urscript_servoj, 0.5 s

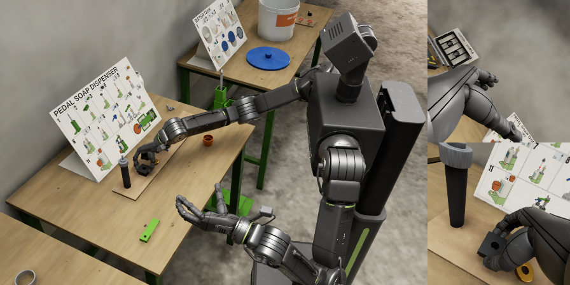R joints 53 8 -51 63 19 -61 69, 685 -17 883, 12 35 -93, 95 -30 1, 37, tips 13 13 104, 20 62 105, 6 62 105, -8 34 55, -17 33 50. L joints -2 31 48 130 85 -54 70, 429 367 1221, 55 -82 16, -83 -56 -6, 81, tips 13 10 103, 18 -89 104, 3 -89 105, -11 -90 102, -24 -88 86. Torso joints 738. Base. Camera 349 979 1934, 6 -74 -67, -99 -11 3
servoj([0.9230, 0.1347, -0.8824, 1.0998, 0.3352, -1.0606, 1.1960]) # right
rq_move(140) # right
set_thumb([0.013, 0.013, 0.104]) # right
set_index([0.020, 0.062, 0.105]) # right
set_middle([0.006, 0.062, 0.105]) # right
set_ring([-0.008, 0.034, 0.055]) # right
set_little([-0.017, 0.033, 0.050]) # right
servoj([-0.0267, 0.5465, 0.8322, 2.2703, 1.4865, -0.9368, 1.2187]) # left
rq_move(0) # left
set_thumb([0.013, 0.010, 0.103]) # left
set_index([0.018, -0.089, 0.104]) # left
set_middle([0.003, -0.089, 0.105]) # left
set_ring([-0.011, -0.090, 0.102]) # left
set_little([-0.024, -0.088, 0.086]) # left
set_torso([0.738])
set_base([0.000, 0.000, 0.0000])

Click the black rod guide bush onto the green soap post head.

servoj([0.9345, 0.1575, -0.8698, 1.1526, 0.3596, -1.1062, 1.1783]) # right
rq_move(192) # right
set_thumb([0.015, 0.038, 0.098]) # right
set_index([0.019, 0.051, 0.102]) # right
set_middle([0.004, 0.049, 0.101]) # right
set_ring([-0.008, 0.034, 0.051]) # right
set_little([-0.017, 0.033, 0.046]) # right
